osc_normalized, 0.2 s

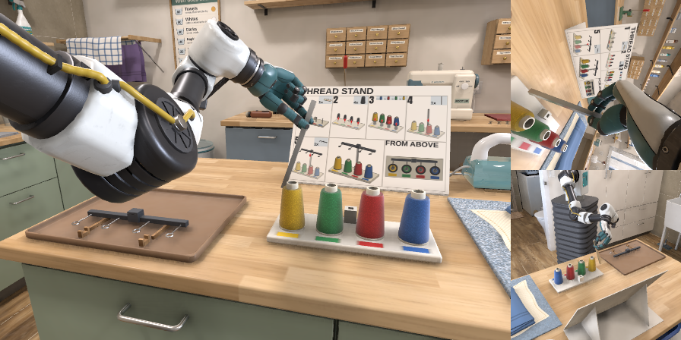R 489 -655 215, -40 -66 -64, 87 -48 -5, 6, tips 15 35 124, 24 56 125, 6 57 125, -10 43 56, -22 42 51. Base. Camera -147 -407 317, 94 -22 -28, -23 -97 -2

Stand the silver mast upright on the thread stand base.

[-0.093, -0.257, 0.002, -0.135, 0.078, 0.004, 1.00, 0.000, 0.000, 0.000, 0.000, 0.000, 0.000, 0.000, 0.000, 0.000, 0.000, 0.000, 0.000, 0.000, 0.000, 0.000, 0.000, 0.000, 0.000]
